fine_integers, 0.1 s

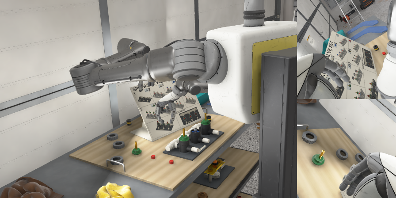R 582 8 141, -1 -1 -100, 69 73 -1, 27, tips 15 29 135, 26 72 135, 7 72 136, -11 43 71. L 658 62 312, 0 -1 -100, -53 85 0, 77, tips 11 -4 134, 26 -97 135, 7 -98 135, -11 -43 71. Base. Camera -700 833 741, 83 -47 -30, -52 -85 -7
58231,787,14057,-11594,-29140,161,2697,1494,2888,13473,2602,7178,13545,733,7231,13568,-1062,4344,7092,65836,6248,31220,8619,-30160,69,7731,1096,-402,13393,2578,-9716,13542,724,-9791,13532,-1057,-4327,7108,0,0,0

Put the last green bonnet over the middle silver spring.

58965,6418,12956,-11613,-29188,58,2703,1536,2964,13476,2600,7184,13544,731,7238,13566,-1064,4345,7047,67228,8673,31712,9543,-29906,-50,7756,1084,-349,13408,2572,-9714,13536,720,-9809,13533,-1060,-4312,7029,6,12,-3
